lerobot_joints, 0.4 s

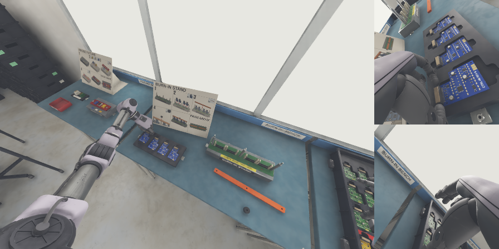R joints 24 34 110 24 -77 0, 593 -448 250, 30 -21 -93, 95 12 28, 96, tips 15 -12 123, 26 105 124, 5 106 125, -16 106 122, -40 102 103. L joints 32 41 55 72 -98 -94, 479 518 20, 0 -2 -100, -25 97 -2, 22, tips 15 -21 108, 23 -72 110, 5 -44 69, -12 -42 61, -27 -38 55. Torso joints 489. Base. Camera 222 39 744, 51 32 -80, 53 -85 0
{"right_j1.pos": 23.6, "right_j2.pos": 34.2, "right_j3.pos": 109.7, "right_j4.pos": 24.3, "right_j5.pos": -76.6, "right_j6.pos": -0.1, "right_grip.pos": 100, "right_thumb_x.pos": 15.0, "right_thumb_y.pos": -12.0, "right_thumb_z.pos": 123.1, "right_index_x.pos": 25.9, "right_index_y.pos": 105.4, "right_index_z.pos": 124.4, "right_middle_x.pos": 5.0, "right_middle_y.pos": 106.3, "right_middle_z.pos": 125.3, "right_ring_x.pos": -16.1, "right_ring_y.pos": 106.2, "right_ring_z.pos": 121.7, "right_little_x.pos": -39.7, "right_little_y.pos": 102.0, "right_little_z.pos": 103.2, "left_j1.pos": 31.7, "left_j2.pos": 41.0, "left_j3.pos": 55.1, "left_j4.pos": 72.3, "left_j5.pos": -97.8, "left_j6.pos": -93.7, "left_grip.pos": 23, "left_thumb_x.pos": 15.1, "left_thumb_y.pos": -21.3, "left_thumb_z.pos": 108.2, "left_index_x.pos": 23.2, "left_index_y.pos": -71.8, "left_index_z.pos": 109.9, "left_middle_x.pos": 5.0, "left_middle_y.pos": -44.5, "left_middle_z.pos": 69.0, "left_ring_x.pos": -11.5, "left_ring_y.pos": -41.5, "left_ring_z.pos": 61.2, "left_little_x.pos": -27.3, "left_little_y.pos": -38.5, "left_little_z.pos": 55.5, "t1.pos": 489.5, "forward.pos": 0.0, "left.pos": 0.0, "turn_left.pos": 0.0}

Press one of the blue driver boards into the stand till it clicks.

{"right_j1.pos": 23.6, "right_j2.pos": 34.2, "right_j3.pos": 109.6, "right_j4.pos": 24.3, "right_j5.pos": -76.6, "right_j6.pos": -0.1, "right_grip.pos": 100, "right_thumb_x.pos": 15.0, "right_thumb_y.pos": -12.0, "right_thumb_z.pos": 123.1, "right_index_x.pos": 25.9, "right_index_y.pos": 105.4, "right_index_z.pos": 124.4, "right_middle_x.pos": 5.0, "right_middle_y.pos": 106.3, "right_middle_z.pos": 125.3, "right_ring_x.pos": -16.1, "right_ring_y.pos": 106.2, "right_ring_z.pos": 121.8, "right_little_x.pos": -39.7, "right_little_y.pos": 102.0, "right_little_z.pos": 103.2, "left_j1.pos": 32.6, "left_j2.pos": 40.3, "left_j3.pos": 53.5, "left_j4.pos": 71.2, "left_j5.pos": -98.0, "left_j6.pos": -95.2, "left_grip.pos": 22, "left_thumb_x.pos": 15.0, "left_thumb_y.pos": -21.6, "left_thumb_z.pos": 108.2, "left_index_x.pos": 22.7, "left_index_y.pos": -72.2, "left_index_z.pos": 109.9, "left_middle_x.pos": 5.0, "left_middle_y.pos": -44.3, "left_middle_z.pos": 73.1, "left_ring_x.pos": -11.6, "left_ring_y.pos": -40.8, "left_ring_z.pos": 65.0, "left_little_x.pos": -27.3, "left_little_y.pos": -37.5, "left_little_z.pos": 59.5, "t1.pos": 489.5, "forward.pos": 0.0, "left.pos": -0.2, "turn_left.pos": 0.0}
